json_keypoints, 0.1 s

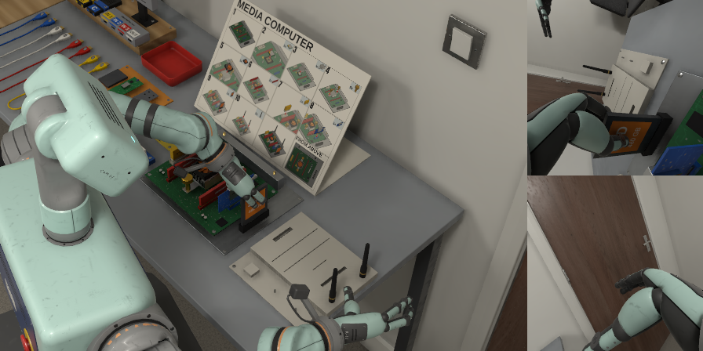R 440 -177 257, 72 60 -35, 67 -74 11, 81, tips 13 -10 103, 18 89 104, 3 90 105. L 439 245 79, 43 4 -90, -20 98 -5, 3, tips 12 -31 105, 18 -46 105, 2 -46 106. Base. Camera -85 -733 1306, 34 61 -72, 88 -48 1
{"right": {"points": [353.7, -248.8, 298.0, 406.6, -139.6, 250.8, 473.8, -213.6, 262.3], "thumb": [12.6, -10.3, 103.3], "index": [17.8, 89.0, 104.3], "middle": [3.4, 89.6, 105.3]}, "left": {"points": [386.6, 240.1, 186.5, 436.5, 256.5, 78.0, 441.0, 234.4, 79.1], "thumb": [12.0, -30.8, 104.5], "index": [17.9, -45.8, 105.2], "middle": [2.4, -46.0, 105.6]}, "base": [0.0, 0.0, 0.000]}

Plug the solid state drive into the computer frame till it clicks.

{"right": {"points": [353.3, -249.1, 298.1, 406.3, -139.9, 251.1, 473.5, -213.9, 262.5]}, "left": {"points": [386.3, 240.3, 186.8, 435.9, 257.6, 78.3, 440.7, 234.0, 79.4], "thumb": [11.0, -29.9, 104.5], "index": [17.7, -46.5, 105.1], "middle": [2.1, -46.8, 105.4]}}
